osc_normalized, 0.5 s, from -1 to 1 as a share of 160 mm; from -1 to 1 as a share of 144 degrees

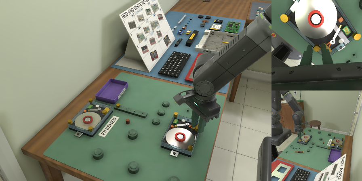R 383 -30 43, 0 0 -100, 79 -61 0, 21. Base. Camera 320 574 616, 35 -73 -59, -91 -42 -2

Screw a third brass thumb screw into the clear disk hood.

[-0.005, 0.002, -0.002, 0.000, 0.000, 0.446, 0.62, 0.000, 0.000, 0.000]
